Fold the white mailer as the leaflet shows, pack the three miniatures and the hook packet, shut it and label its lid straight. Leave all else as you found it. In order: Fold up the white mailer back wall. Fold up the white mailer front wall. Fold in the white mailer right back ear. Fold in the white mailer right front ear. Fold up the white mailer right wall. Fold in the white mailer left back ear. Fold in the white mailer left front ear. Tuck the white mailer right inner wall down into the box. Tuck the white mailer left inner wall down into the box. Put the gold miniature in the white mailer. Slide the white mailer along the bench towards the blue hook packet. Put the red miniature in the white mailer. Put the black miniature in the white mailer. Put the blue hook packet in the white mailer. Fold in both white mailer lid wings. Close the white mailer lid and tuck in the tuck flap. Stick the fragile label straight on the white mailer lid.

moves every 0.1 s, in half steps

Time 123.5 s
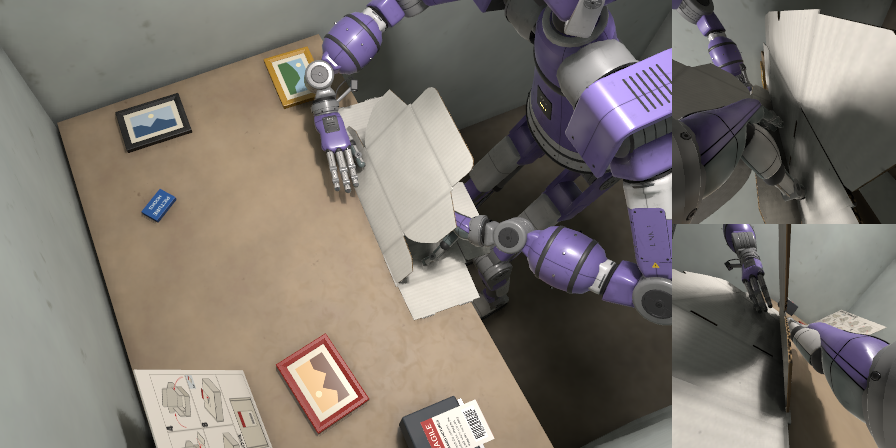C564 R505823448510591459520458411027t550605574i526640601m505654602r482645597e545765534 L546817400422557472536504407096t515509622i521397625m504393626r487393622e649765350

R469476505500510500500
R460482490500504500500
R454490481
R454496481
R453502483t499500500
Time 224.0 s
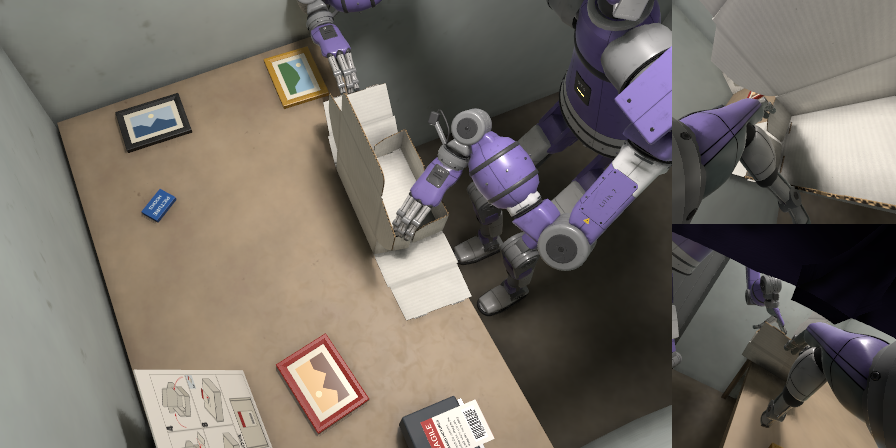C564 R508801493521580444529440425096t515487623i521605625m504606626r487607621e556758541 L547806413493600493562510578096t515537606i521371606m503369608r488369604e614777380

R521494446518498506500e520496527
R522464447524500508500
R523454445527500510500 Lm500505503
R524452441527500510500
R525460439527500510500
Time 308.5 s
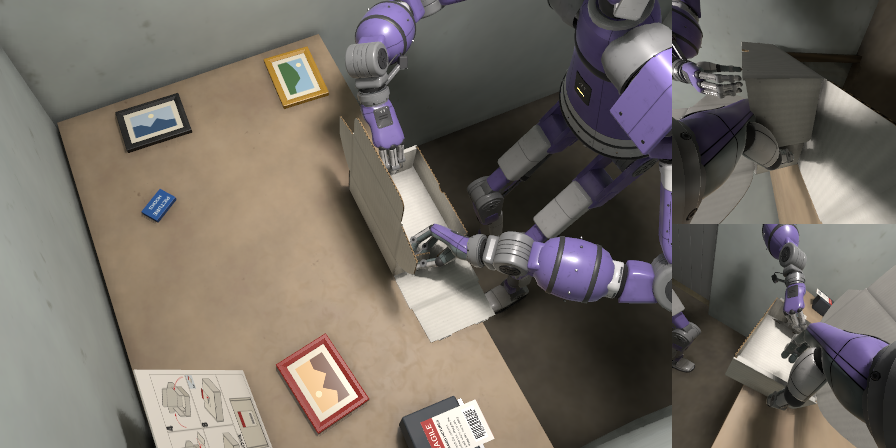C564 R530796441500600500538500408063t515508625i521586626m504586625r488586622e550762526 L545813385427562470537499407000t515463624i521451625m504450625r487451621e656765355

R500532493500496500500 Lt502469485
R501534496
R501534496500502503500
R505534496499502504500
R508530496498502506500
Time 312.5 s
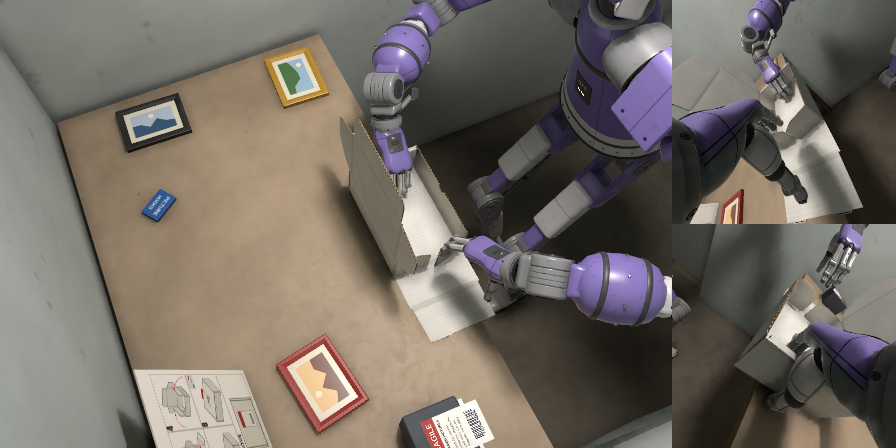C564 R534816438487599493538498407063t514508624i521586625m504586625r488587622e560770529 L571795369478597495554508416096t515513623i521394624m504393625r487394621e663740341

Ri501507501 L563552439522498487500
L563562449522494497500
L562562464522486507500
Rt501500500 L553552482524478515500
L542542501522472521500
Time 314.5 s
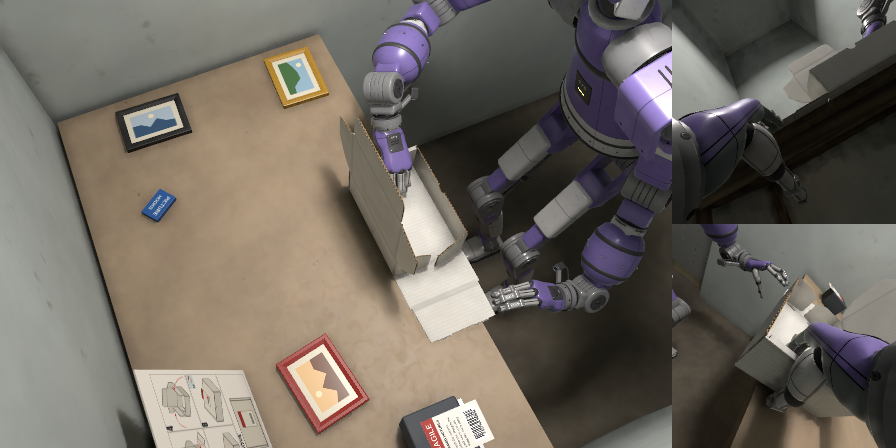C564 R534816438487599493538498407064t515507625i521586626m504586625r488587622e560770529 L592838369408532476531595508096t515513623i521394624m504393625r487394621e667788417

Rt499500499i501509499 L458512486501492506500e447514498
Ri501509499 L468504486e471506496
L486502492e494500498
Le502498501
hold
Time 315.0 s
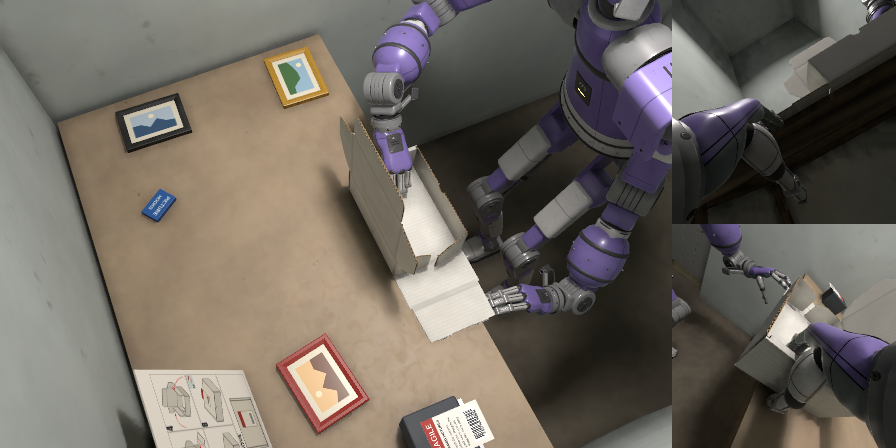C564 R534816438487599493538498407064t514507624i521586625m504586625r488587622e560770529 L587838367408530474529595508096t515513623i521394624m504393625r487394621e659790416

L498500499
Rt501501501
hold
L497502498
hold
Ri501508500
hold
Ri501508501 Lm500501500
L500496497
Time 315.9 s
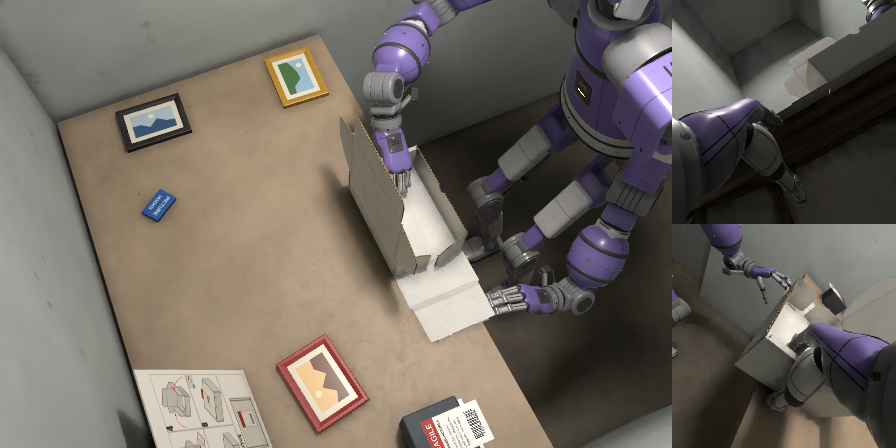C564 R534816438487599493538498407064t515508625i521586625m504586625r488587622e560770529 L587838367408530474529595508096t515513623i521394624m504393625r487394621e659790416

Rt500499500 L499468494501504496500
L500440493502512491500e564482521
L503430490502526484500
Rt500503500i500504500m500499501r500496500 L504434488503538480500m500499500
Rt500508499i500499499m500498500 L501442488501542478500m500498500
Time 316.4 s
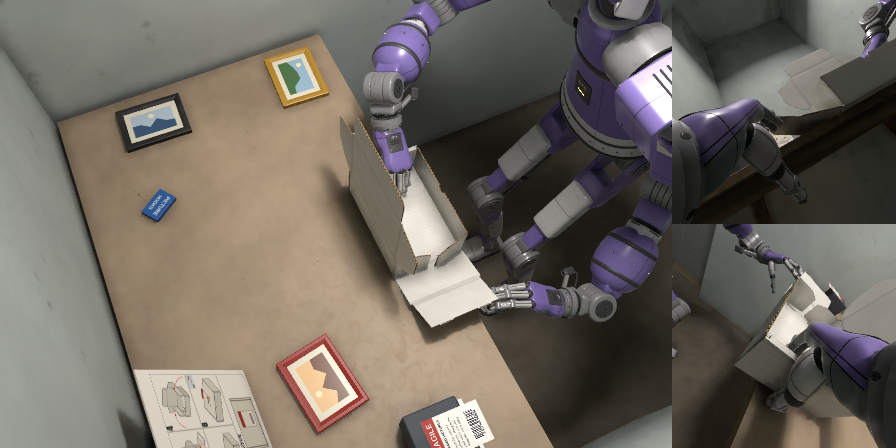C564 R534816438487599493538498408062t515508625i521585626m504586625r488585622e560770529 L587823365410543495543590501096t515513623i521395624m504395626r487394621e675785415

Rt500507500 L497448488499544477500
Rt500507500i500497500m500496500r500496500 L492452487498544479500m500498499
Rt500506500i500496501m500496500r500496500 L487454488496542479500e531462391
L483456490494542478500e517458390
Rt500501500i501497500m500499500 L478456489492542477500i501497499e499458390
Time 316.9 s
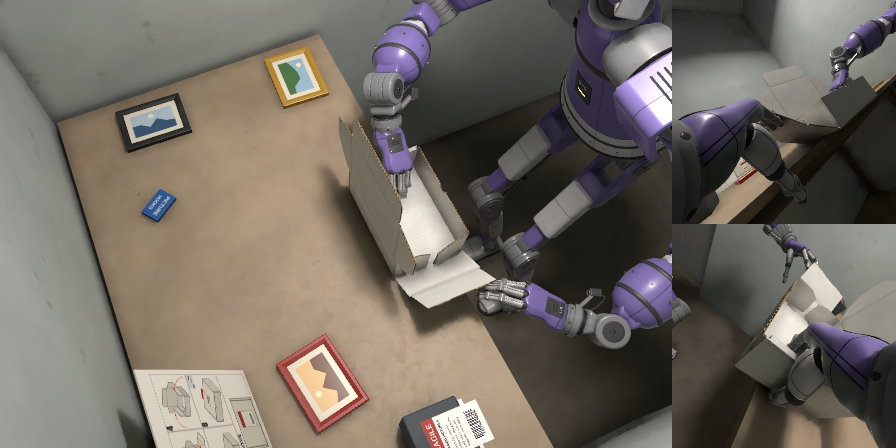C564 R534816438488599492538498408053t515515624i520585625m504581625r488579622e560770529 L585811364426562527558578477096t515513623i521396625m504393625r487394621e685776389

Rt500499500i501498500 L471456489489544477500m500501500e482456390
Rt500498500m500501500 L468458493489542477500e469456395
Ri501499501 L464456495487542478500i501497499e455452399
Rt500499500 L460458497484542478500e444454408
L456460499481540478500e432456417
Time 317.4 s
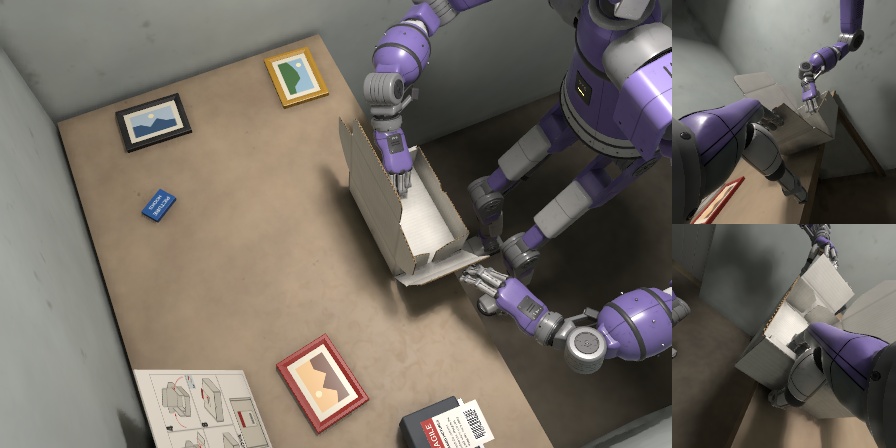C564 R534816438487599493538498407056t515512624i521585625m504582625r488579622e560770529 L577800363456580541557560444096t515513623i522395624m504394625r487394621e675763361

Rt500499500 L452460504479538477500i500497498
L447460511478536479500
Rm500501500 L443460520474536481500i499499499
L442462531472534481500i499500500
L444464538472528484500i499501501
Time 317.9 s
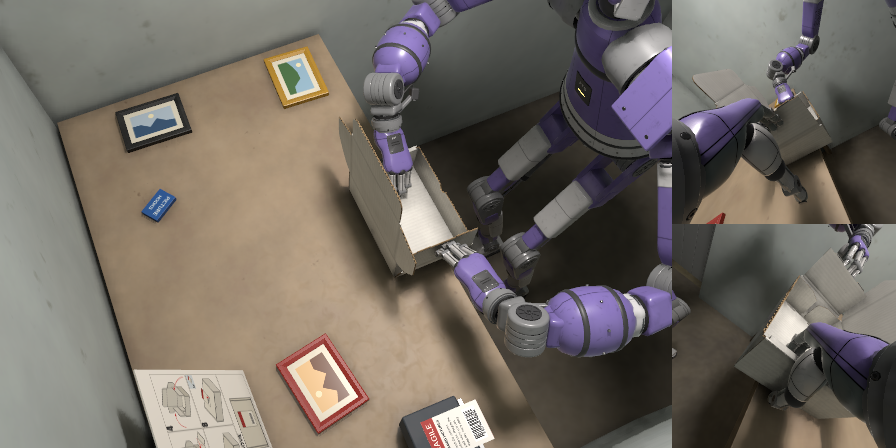C564 R534816438487599493538498407057t515511624i521585625m504582625r488579622e560770529 L565791368483593531544536417096t515513623i521394623m504394625r487394621e651756347

L465478524483514492500i500503502
L487492508494504498500m500499500
Li500499500m500498501
hold
hold
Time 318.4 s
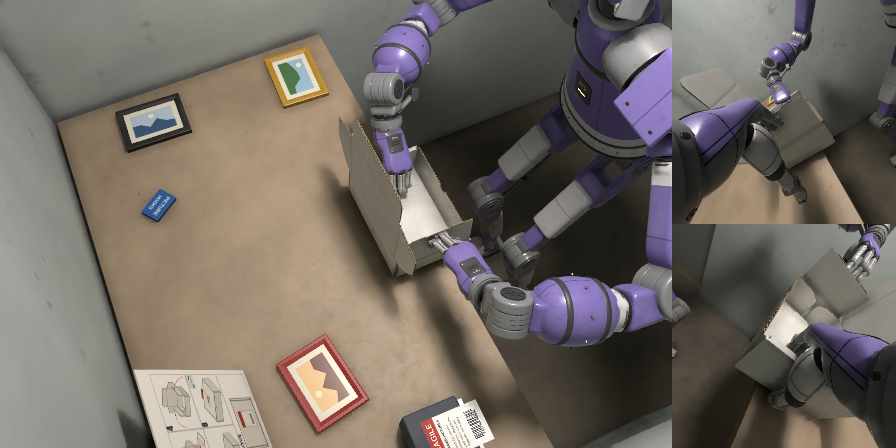C564 R534816438487599493538498407058t515511624i521585625m504583625r488579622e560770529 L561788371489596525539527412096t515513623i521394624m504394626r487394621e644755346

hold
L488500523t500494501i500506501m500505499r500506500
L478498546t500489501i500511501m500511499r500512500
L475500551498502499500t500487501i500512500m500511499r500512500
L477504545t500486500i500512500m500512500r500512500
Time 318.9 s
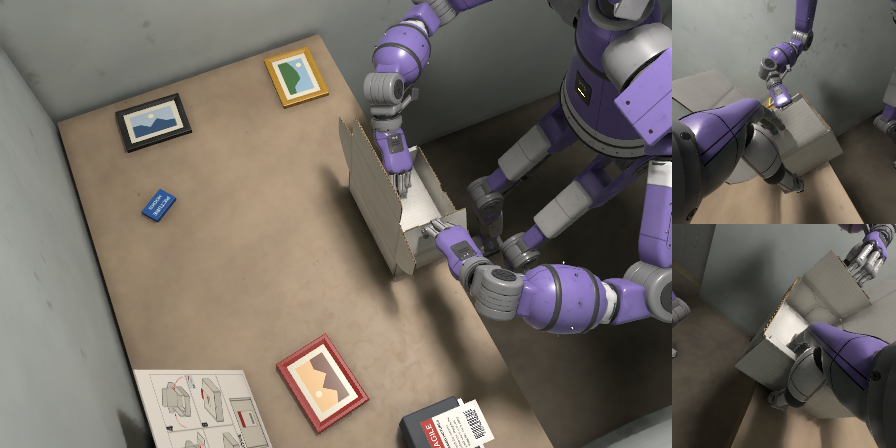C564 R534816438487599493538498407058t515511624i521585625m504583625r488579622e560770529 L557788380489596524539526412078t515500624i521407625m504406625r487406621e641757347

L477514545498500499500t500487500i500512500m500512500r500512500
L478520543497500498500t500487500i500513500m500512500r500512500
L479530542497502498500t500494500i500506500r500507500
L481536536496502499500t500489500i500505500m500502500r500505500
L485542531496500499500t501475496i500512499m500506499r500505500
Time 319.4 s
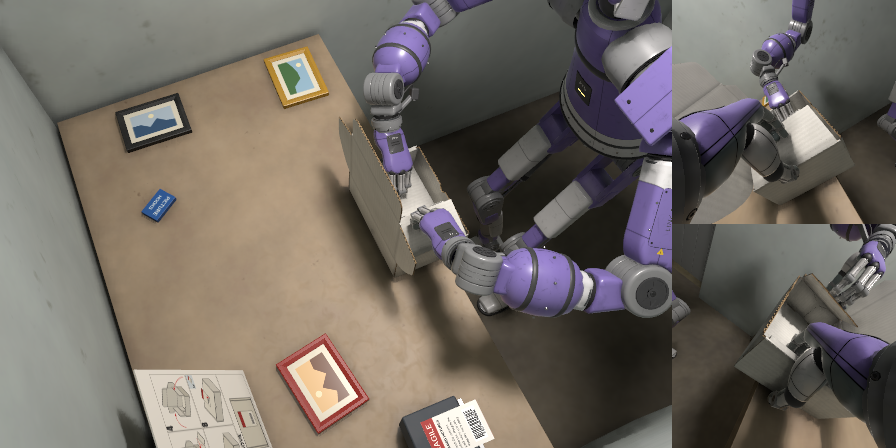C564 R534816438487599493538498407058t515511624i521585625m504583625r488579622e560770529 L552794391491597521538523411045t515482624i521424625m504420625r487420622e635762352

L488544523497500498500t503461489i500520496m500511498
L491544516497500498500t503467488i500520495m500513497r500502500
L493552520497502498500t499510502i500490502m500498502
L492560524500504497500t498516503i500479504
R494504498500500500500 L494502498501500498500t498515505i500481504m500498502r500504500
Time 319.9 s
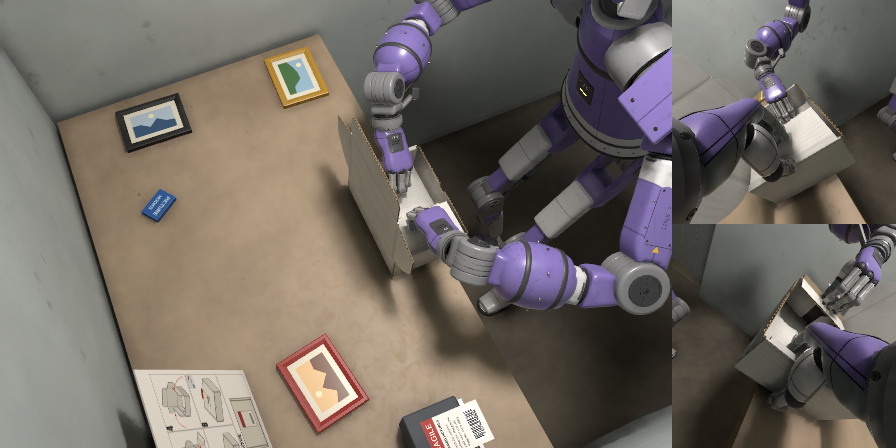C564 R534816439487599492538497407058t514510624i520584625m504583625r488579622e560770529 L551797392492598515539517410036t515475621i521424626m504425626r487423622e632763353

Lt498511505i500492501
Lt499506503i500502500
R500502500i499500500 Lt501496500i500506500m500502500
Lt501494499i500506499m500502500r500501500
L500502500t501493498
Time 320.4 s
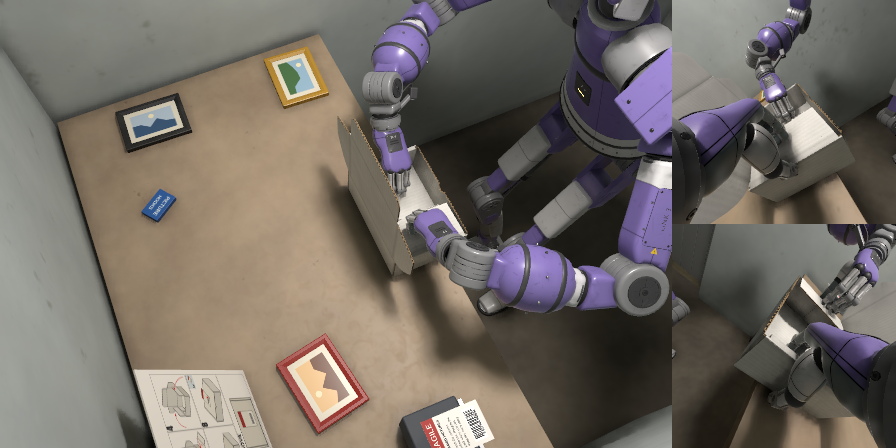C564 R533816438487599492538497408058t515511624i521585626m504583625r488579622e560770529 L550797391492598517539519410039t515482625i521427625m504428625r487427622e633763353

Lt501495499i500502500
Lt501495499
Li500501500r500499500
Lt501492498i500503499m500502499r500505500
R500504500 L500502500t500493499
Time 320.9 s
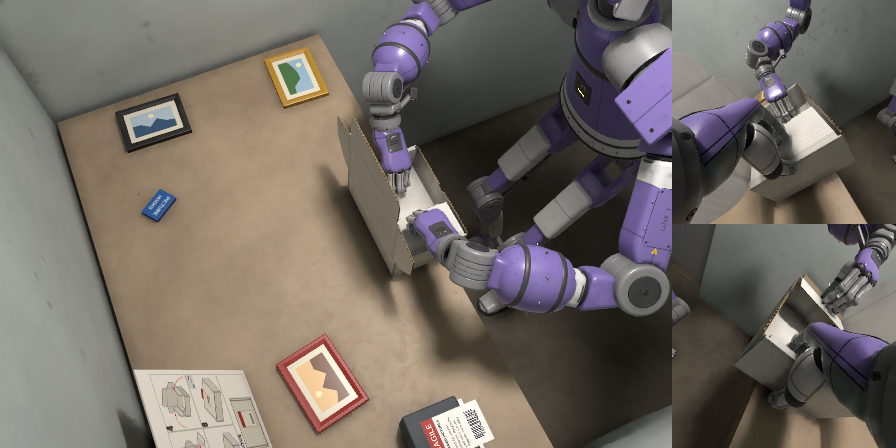C564 R533816438487599492538497408058t515511624i521585626m504583625r488579622e560770529 L550797391491598517539519410034t515478624i521428625m504429625r487428622e633763353

R500508500503502500500 L505498496t500499500i500498500m500497500r500499500
R502514501504502501500 L508492493503502500500t500509501i500491501m500490501r500489500
R503518502506502502500 L509490492504502501500t500515501i500487501m500487501r500487500
R502522504509500502500 L508492493t500513500i500488500m500490500r500488500
R502522504 L505496496i500491500
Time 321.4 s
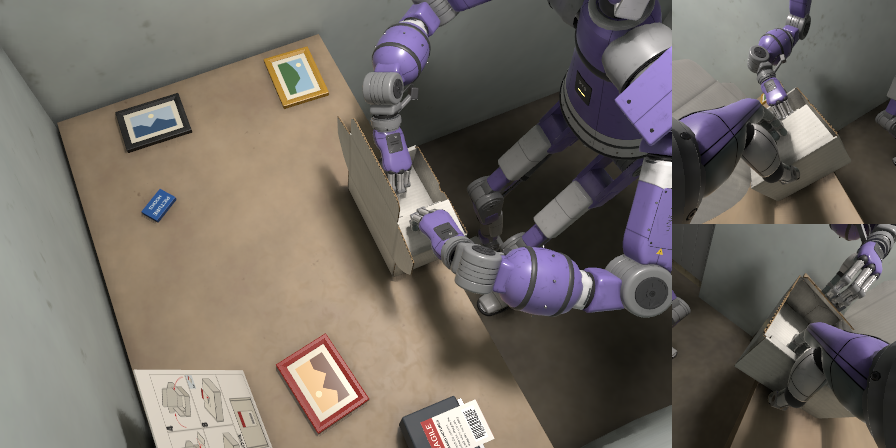C564 R534816438487599493538498407058t514511624i520585625m504583625r488579622e560770529 L553795390491598519539521410057t515489624i521417626m504417625r487417622e635762352

L500500497501500498500t500503500i500494499
hold
R502522504
Li501500500
hold
Li500502500
hold
L501502498i500502501
Li500502501
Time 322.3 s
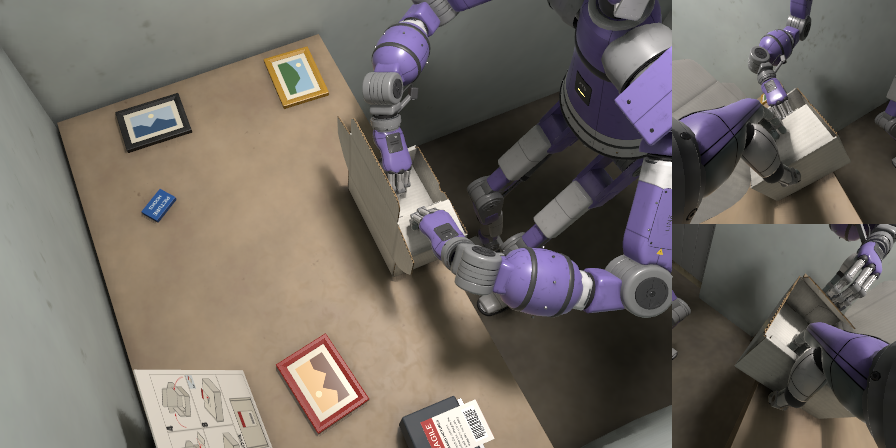C564 R534817439488599493538498407058t514511624i520585625m504583625r488579622e560770529 L553795390492598520539522410061t515491624i521414625m504416625r487415622e635762352

Li500502501
Li500502500
Li500502500
Li500502500
hold
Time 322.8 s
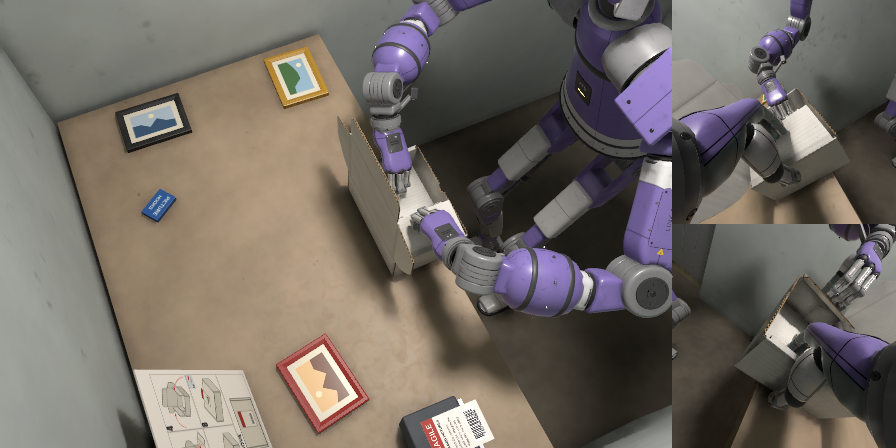C564 R534817439488599493538498407058t514511624i520585625m504583625r488579622e560770529 L553795390492598520539522410060t515491624i521415626m504416625r487415622e635762352

hold
hold
R502502504t501499500
R502476504t501496500i501503500m500504500r500505500 Li500501499
R500442500t500491500i501505500m500509500r500511500
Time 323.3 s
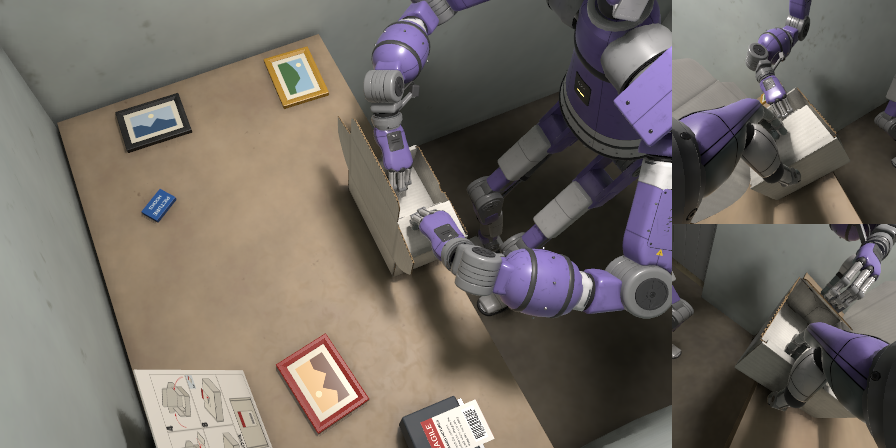C564 R534815439488599495538500407060t515510624i520586625m504583625r488580622e559769529 L553795389492598520539522410060t515491624i521416625m504416625r487415622e635762352

R500414500502504501500t500490500i501507500m500510500r500513500
R502410501498514499500r500509500
R502422504497528498500 Li500499501
R504446505496542495500i500501500
R505470506495552494500
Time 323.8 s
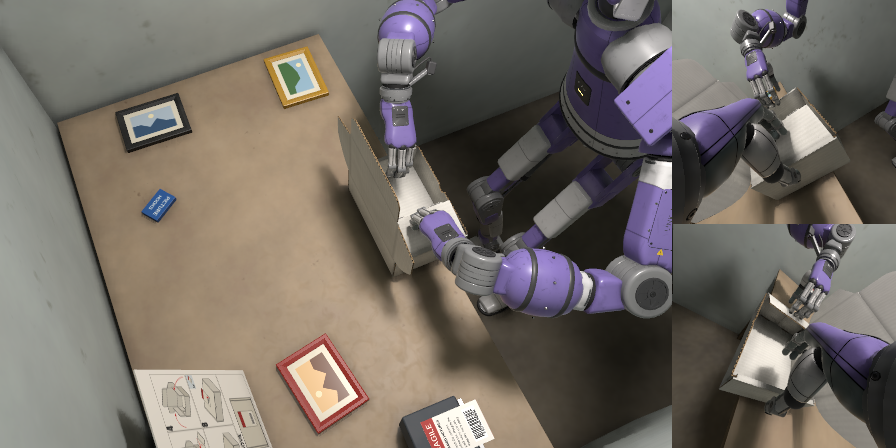C564 R535793440488599496513498401078t515500624i521593625m504593625r488593622e556765532 L553795389492598520539522410060t515491624i521416626m504416625r487415622e635762352

R505484506493558492500
R505492506490558493500
R506494505492558494500
R506496505492558494500
R508498506492558497500e548538486 Li500499499
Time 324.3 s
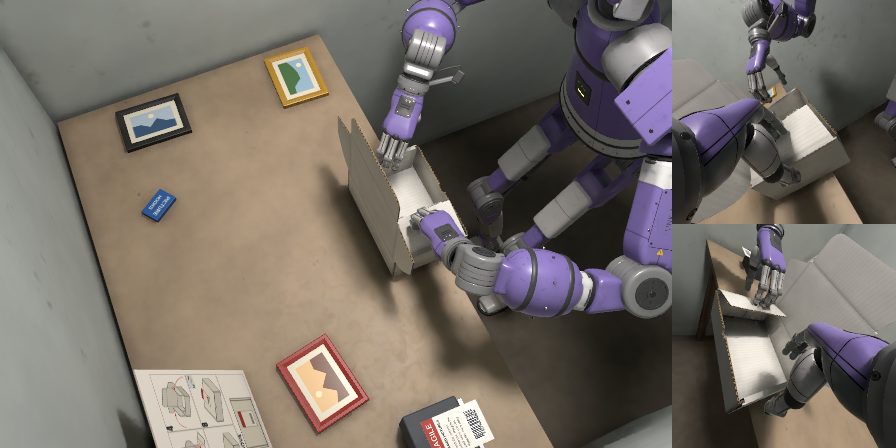C564 R536791441491599494464491407078t515500624i521593625m504593625r488593622e565770535 L553795389492598520539522410060t515491624i521416626m504416625r487415622e635762352

R509500504492560497500
R510500503493560500500
R510502500494558501500
R510506497495556504500
R511508496496558505500 Li500500501
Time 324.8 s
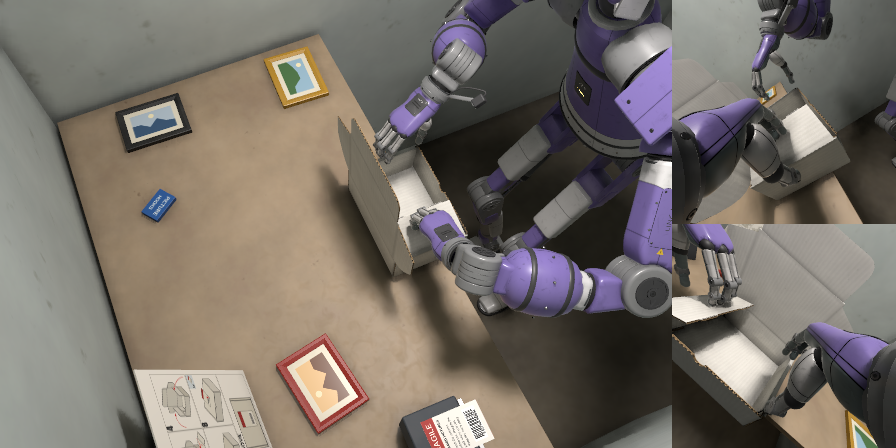C564 R538791442487599492420485442078t515500624i521593625m504593625r488593622e579782525 L553795389492598520539522410060t515491624i521415625m504416625r487415622e635762352

R518510499498558506500
R525510503497558508500
R525510503498558509500e552524444 Li500501500
R522512501500554507500e543518442
R512508497499534504500e526510462 Li500501500
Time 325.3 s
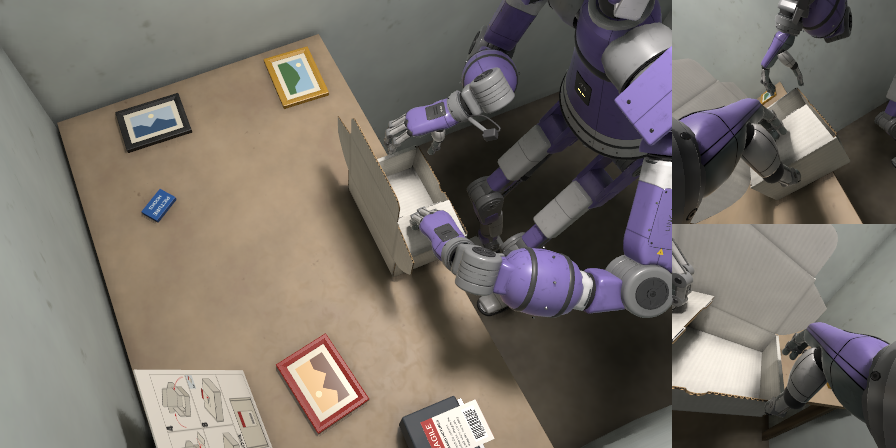C564 R544793443478598498403478495078t515500624i521593625m504593625r488593622e593790510 L553795389492598520539522410061t515491624i521415626m504416625r487415622e635762352

hold
Li500502500
hold
hold
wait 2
R501502498
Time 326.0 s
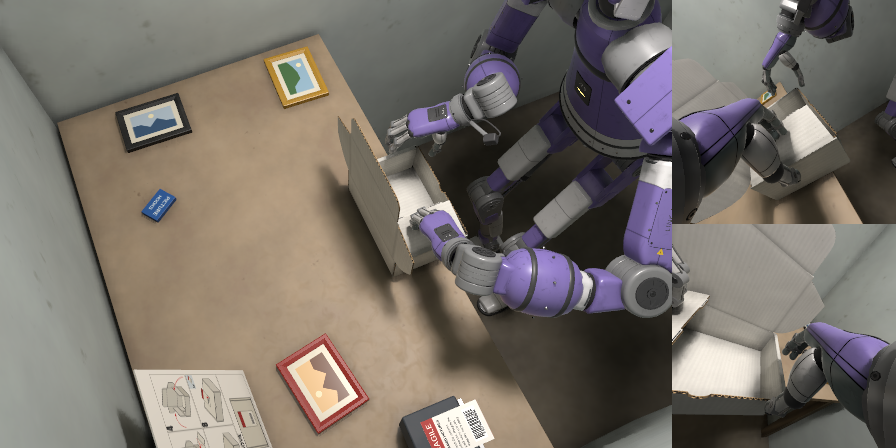C564 R544793443478597499403478497078t515500624i521593625m504593625r488593622e594790507 L553795389492598520539522410060t515491624i521416625m504416625r487415622e635762352

hold
hold
hold
R499510502
R499520502
R497524500 Li500501499
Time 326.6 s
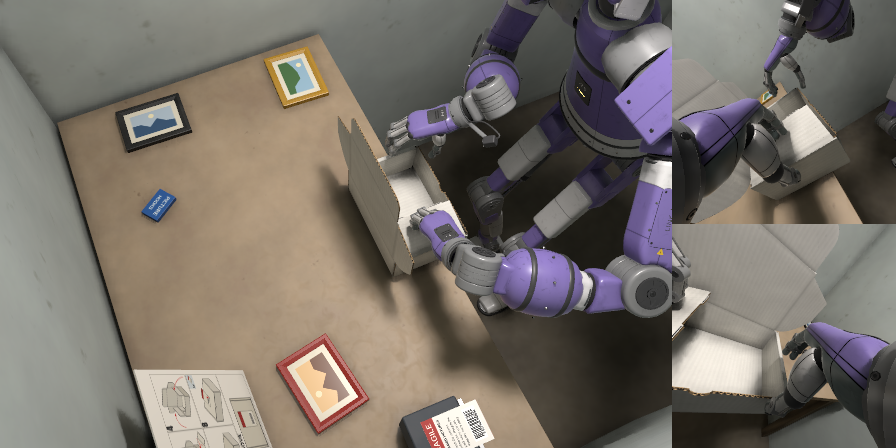C564 R544796443478597499403478497078t515500624i521593625m504593625r488593622e595790509 L553795389492598520539522410060t515491624i521416625m504416625r487415622e635762352

R497524500
R497520500
R498514499 Li500499501
R498512499
R500512500
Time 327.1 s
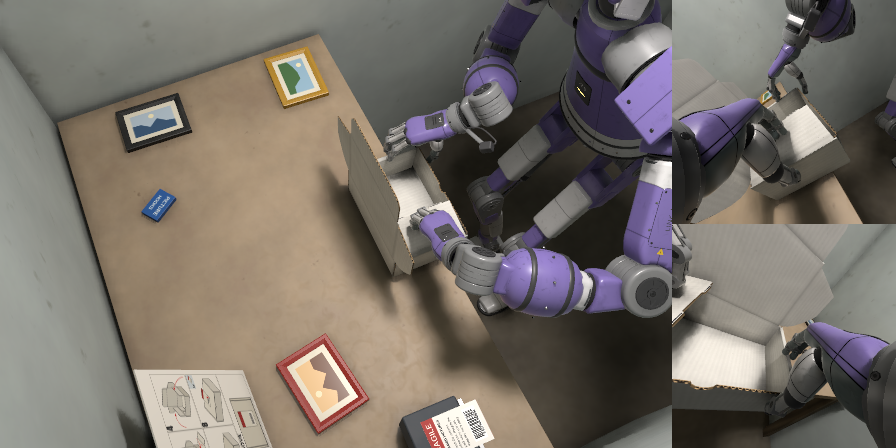C564 R543800442477597499403477497078t515500624i521593625m504593625r488593622e596790511 L553795389492598520539522410060t515491624i521416625m504416625r487415622e635762352

hold
R500508500
Rm500499501
hold
Rt500505500i500497500m500496501r500498500
R497506500t500506500i500495500m500494501r500496500
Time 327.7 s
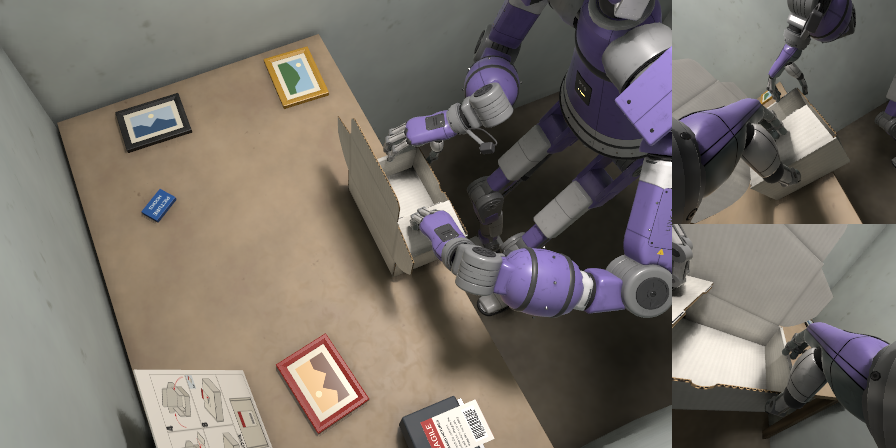C564 R543801442476597499403476497075t515502624i521591625m504594624r488592622e597790511 L553795389492598520539522410060t515491624i521416626m504416625r487415622e635762352

R494506501t500503500i500499500m500498501r500495500
R493506500t500511501i500495501m500495501r500494500 Li500499499
R493506500t501522499i500490500m500493500
Rt501527498i499486500m500492501
Rt501521498i500492500
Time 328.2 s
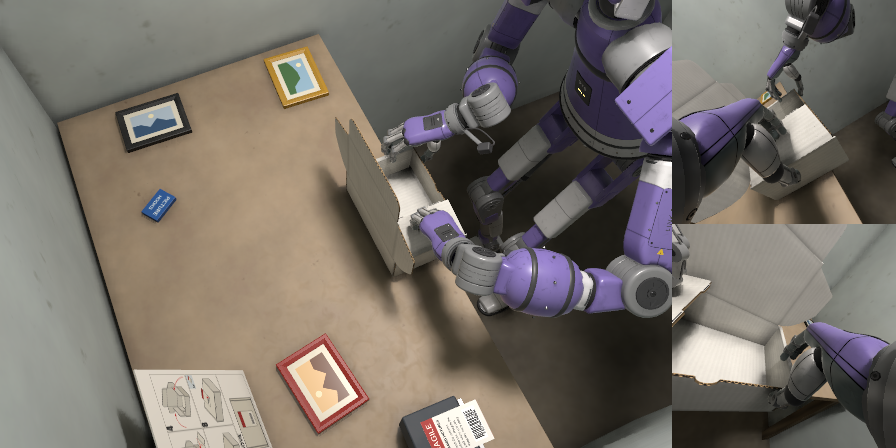C564 R542800442476597499403476497058t514513625i521578626m504595625r488586622e596790511 L553795389492598520539522410061t515491624i521415625m504415625r487415622e635762352

Rt501516498i500495499m500486500r500495500 Li500501501
Rt501510499i500500499r500493500
Rt501506499i500502500m500486500
Rt501504499i500504500m500487500
Rt501502500i500504500m500488500
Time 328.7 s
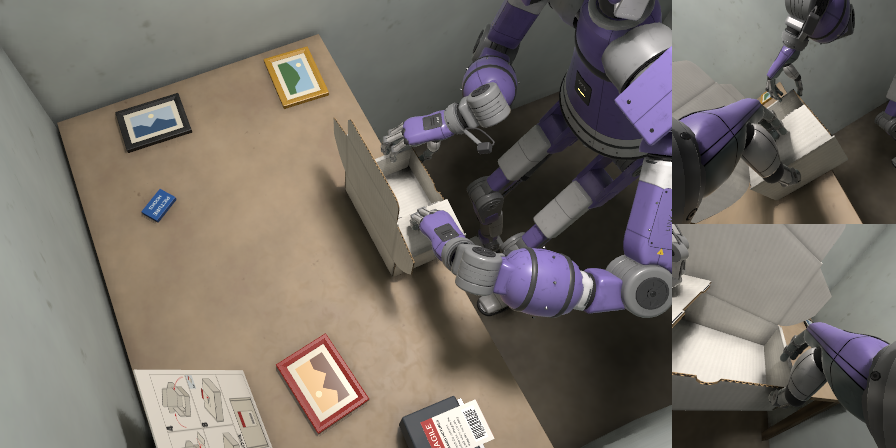C564 R542800442476597499403476497058t514513624i521579625m504594625r488579622e596790511 L553795389492598520539522410060t515491624i521415626m504416625r487415622e635762352

R503506500t501501500i500504500m500489500
R506508502
R507508500t501501500m500490500
Ri500501500
Rt501500500
Ri500501500 Li500501499
hold
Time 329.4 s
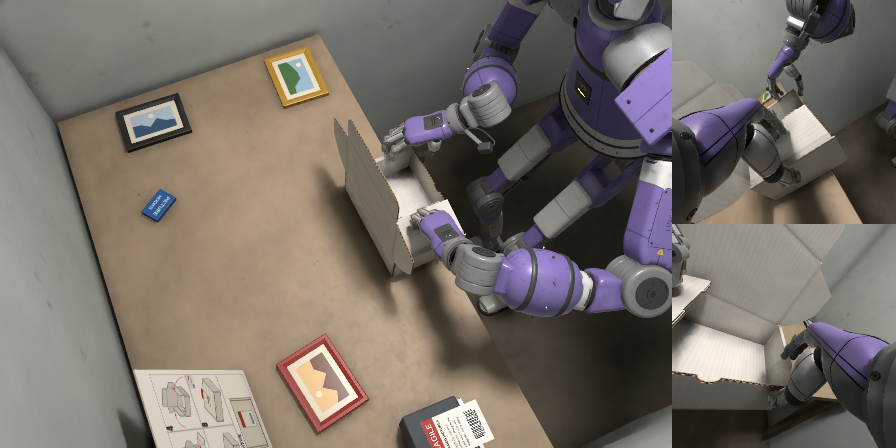C564 R542800443476597499403476497061t515512624i521583625m504593625r488579622e596790511 L553795389492598520539522410060t515491624i521416625m504416625r487415622e635762352

R506506502
R509506502
Rt500494500i500504500m500495500r500510500 Li500499501
hold
Rt500494500i500504500m501495500 Lm500500501
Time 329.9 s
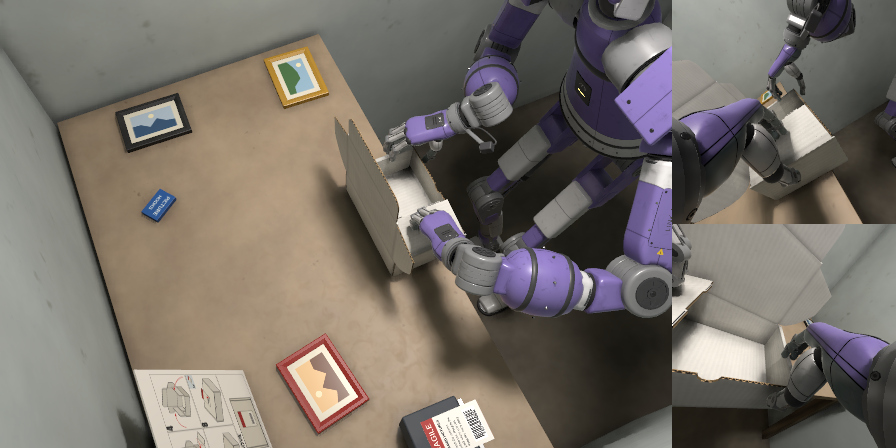C564 R543800443476597499403476497067t515508624i521587625m503593625r488588622e597790511 L553795389492598520539522410060t515491624i521415626m504416625r487415622e635762352

Rm501493501
Rt500499500m501492501 L499500502
Rm501491501 L493498510
R503508500m501490501 L488498516498502499500
Rm501489500 L487504518m500499500
L491512516
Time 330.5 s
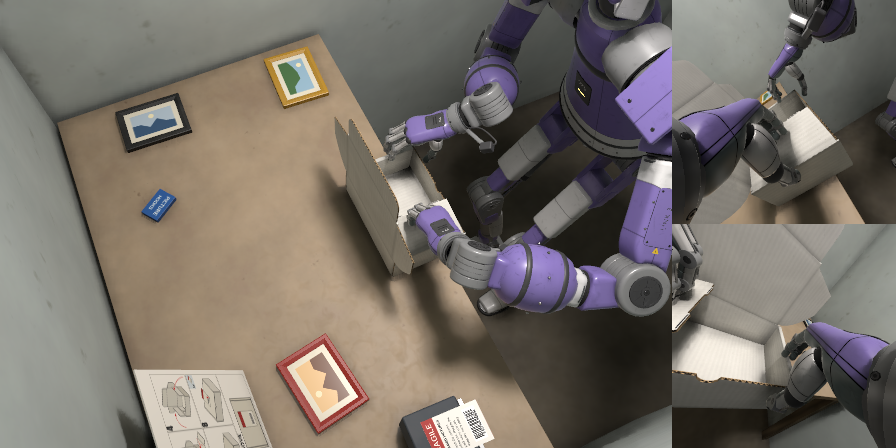C564 R543800443476597499403476497069t515506624i521588625m504592625r488589622e597790511 L551795392492598519538521410060t515491624i521415626m504417626r487415622e633762353

Rm500488500 L493518512
L496522509m500498500
Rm500487500 L498524506
Rm501486500 L498524503
Rm501485499 L498516503m500498500
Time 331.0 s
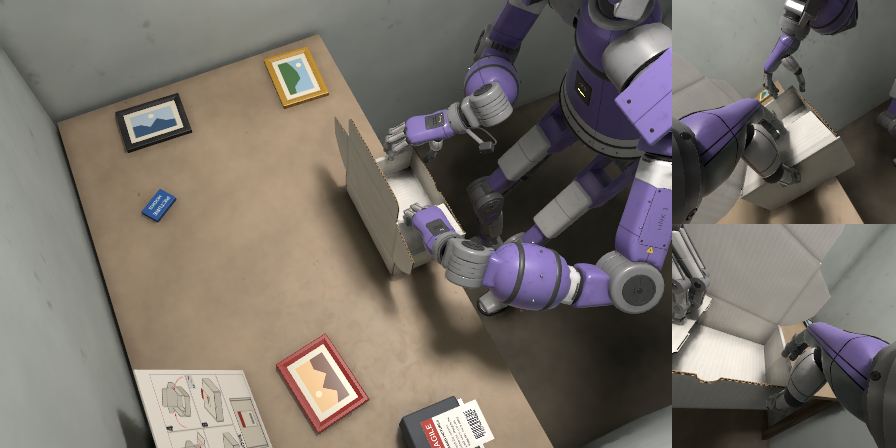C564 R543800443476597499403476497069t515506624i521588625m504592626r488589622e597790511 L550800394492598519538521410061t515492624i521415626m504416625r487415622e632765355

hold
Rm500484499
Lt500495500i500501500m500501500r500505500
Rm501485499 L500502500t500490500i500505500m500503500
Rm501485499 L500512500497500500500t501484499i500508500m500505500
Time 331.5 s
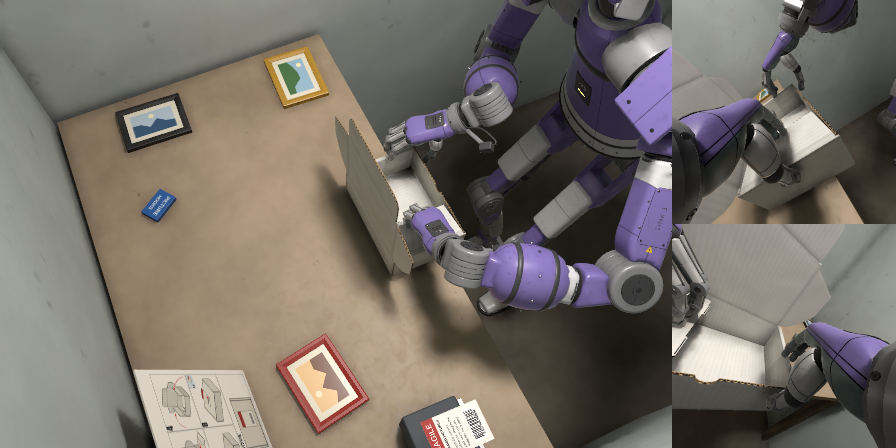C564 R542800443475597499403475497068t515506624i521588625m504590625r488589622e597790511 L550801394492598519538520410059t515491625i521418626m504415625r487419622e632765355

Rm501484499 L499518502496500499500
L499516504t500490500i500502500m500502500
Lt500495500i500499500m500499500
Lt500497500i500498500
Rm501485498 Lt500498500i500497500m500498500
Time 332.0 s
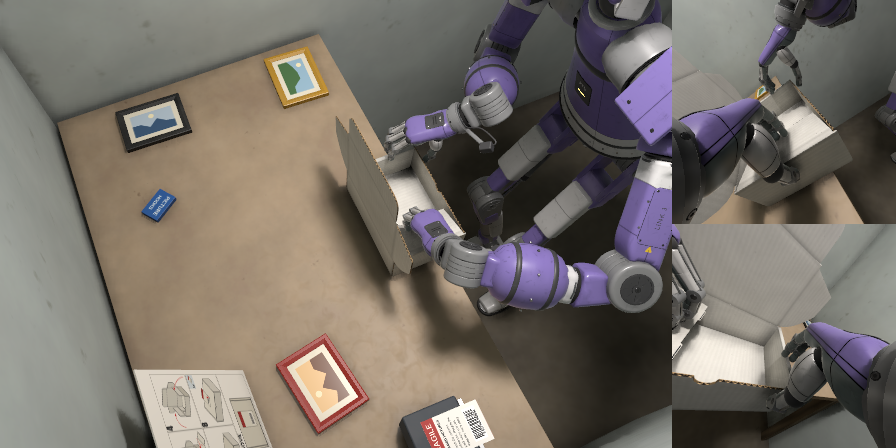C564 R542800443475597499403475497067t515506624i521588625m503588625r488589622e597790511 L550803394493598517538518409056t515490624i521419626m504418625r487420622e632765355

L498506503t501495500i500499500m500499500
Rm502485498 L499514502498502499500t501481498i500507499m500504499
L499522502t503466493i500516497m500509498
L499526502498502499500t504458489i499520496m500511498
Rm502487499 L499530504
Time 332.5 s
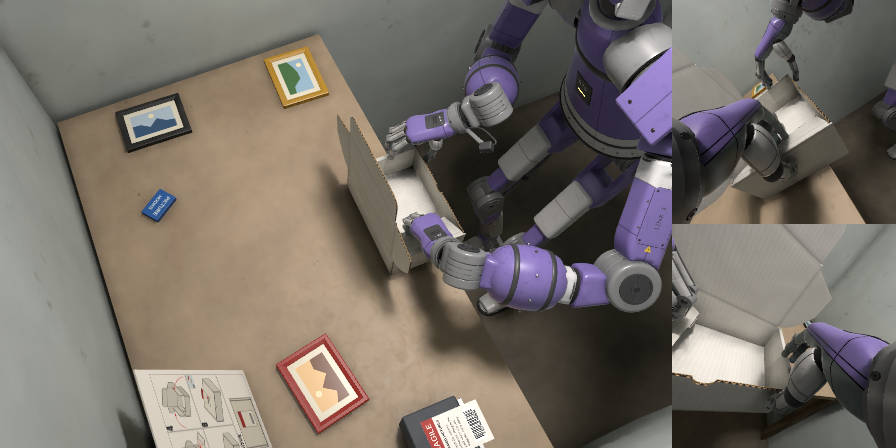C564 R543800443475597500403475498066t515506624i521588625m502586625r488589622e597790511 L550806392493599514538516409035t515478623i520430624m504427623r487420622e631765356

L498532509501502498500t503465490i500515497m500509500r500506500
L500534510500502497500t502477494i500508498m500504500r500508500
Rm504489500 L500532510t501487498i500502500m500499501
L498526509500502500500t501495500i500495501m500495501
L498520509t500498501i500492502m500495501
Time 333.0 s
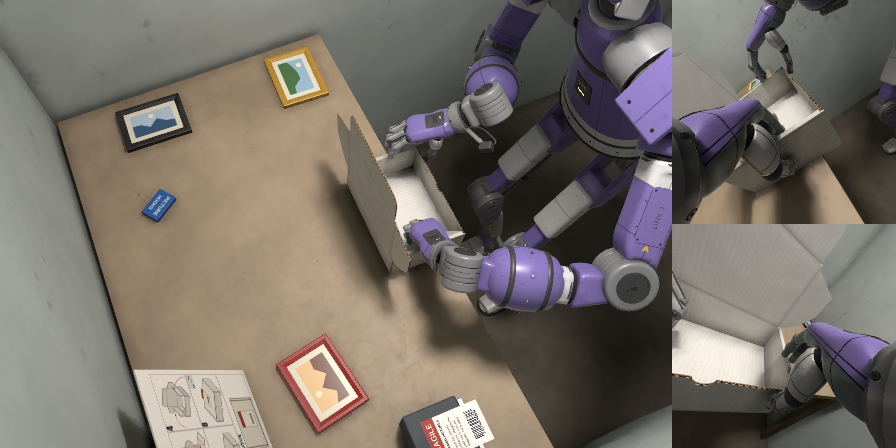C564 R543800444475597500403475498066t515506624i521588625m503586625r488589622e597790511 L550811392495599512537513408032t515477623i521431624m504428624r487428622e631766357

Lt500500501i500494501m500496501
Rm503491500 Lt500500501i500496501m500497501
L499504502t501500500
Lt501500500i500498500m500498500
Rm503492500 Lt501500500
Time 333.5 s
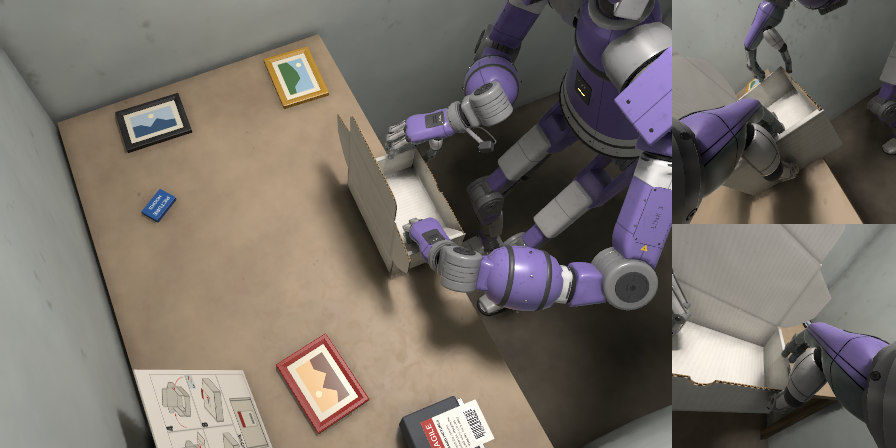C564 R543800444475597500403475498066t515506624i521588625m504585625r488589622e597790511 L550812393495599513537514408043t515483624i521425625m504424625r487428622e631767357

Rm503493501 L500504500t501492499i500504500m500501500r500501500
L500508497498502499500t502478495i500511498m500506499r500503499
Rm503494501 L502512494t504464489i500518496m500510498r501505499
Rm503495500 L502510494498500499500t504462486i500519495m500510497
L501508498497500498500t504463485i500519494m500510497r500505499
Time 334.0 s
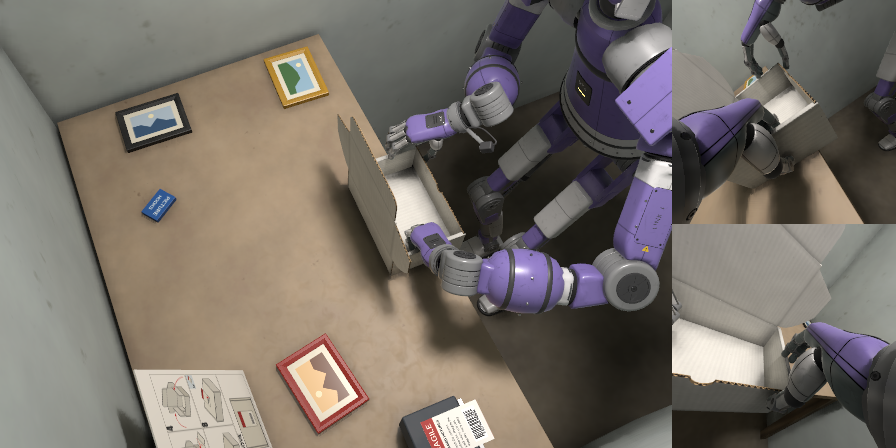C564 R543800443475597500403475498066t515506624i521588625m504586625r488589622e597790511 L551813390496599510537511408022t515471622i521434623m504433623r488432621e631766357

L499506502497502498500i499518494m500508498
Rm503495501 L500508500t504467486r500504500
Rm503496501 L501508498498502499500r500503500
L502510497497500498500r500503500
Rm503496501 L504510495495500496500t504468486i500518494m501507498r500504499
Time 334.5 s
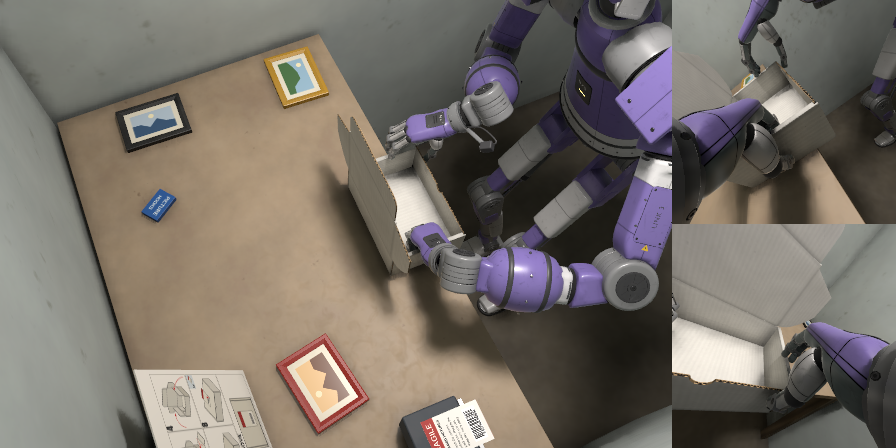C564 R543800444475597500403475498066t515506624i521588625m505586625r488589622e597790511 L551813390497600508536508407020t515469622i520435624m504434623r487435621e631766356

Rm502497501 L503512492495502496500
L503512492495502496500
L505512494494500498500
Rm501497501 L506512489494500498500
Rm501498501 L507512488495500496500
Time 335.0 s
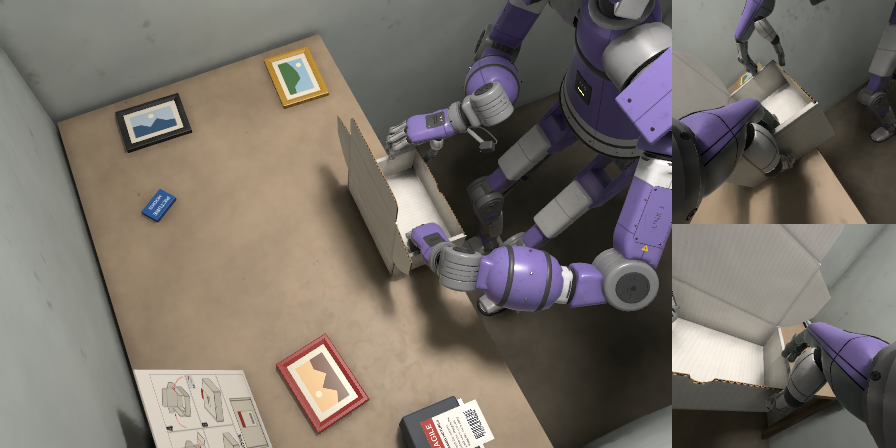C564 R543800443475597499403475498067t515506624i521588625m506587625r488589622e597790511 L552813389497600505535505406019t515468622i520434624m504434623r487435621e631765356

L505512486
Lt503470487i500520493m500509497r501505499
Rm500498501 L504512491
hold
Rm499498501
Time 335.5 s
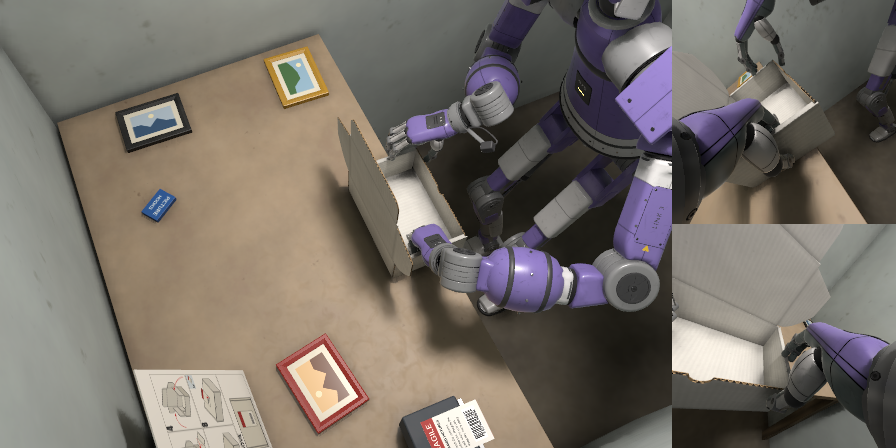C564 R543800443476597499403476497067t515506624i521588625m506587625r488589622e597790511 L552813388498600505535505406019t516468623i520434624m504434623r488435621e631765356

hold
Rm498498501
hold
Rm498499501
hold
Lt502471487r500506498
hold
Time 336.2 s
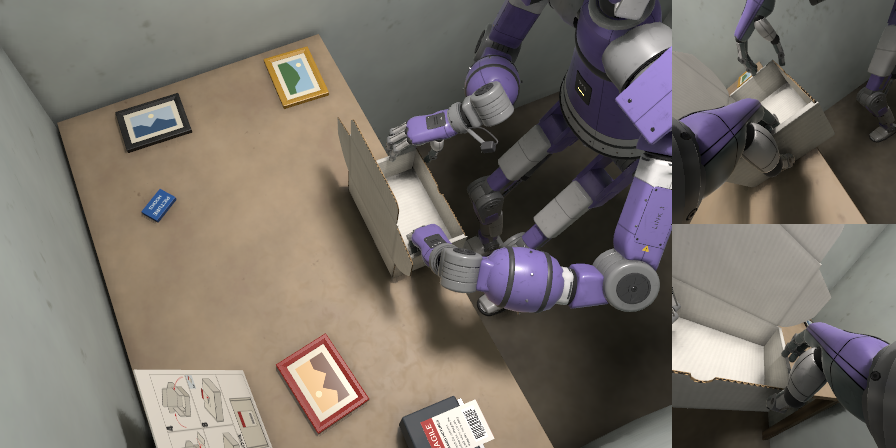C564 R543800443476597499403476497067t515506624i521588625m504588625r488589622e597790511 L552813388498600505535505406019t515468622i520434624m504434623r488435621e631765356

hold
hold
hold
hold
hold
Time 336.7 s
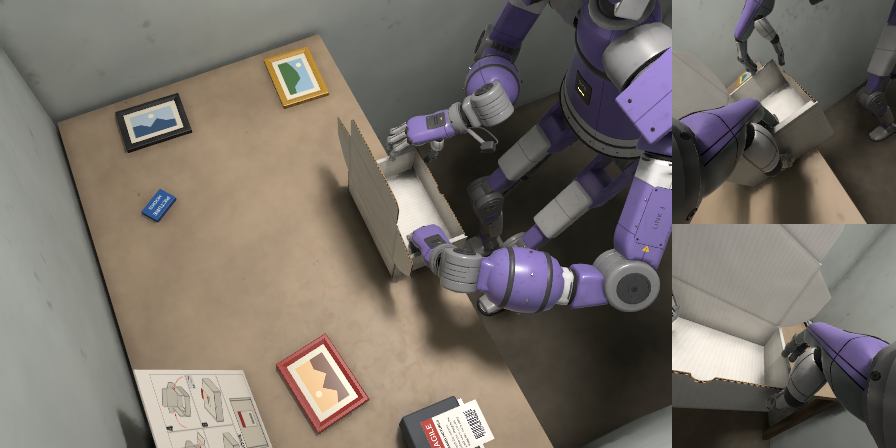C564 R543800443476597499403476497067t515506624i521588625m504588625r488589622e597790511 L552813388498600504535505406016t515467622i520435623m504436623r488437620e631765356

Rm499499501
hold
hold
hold
hold
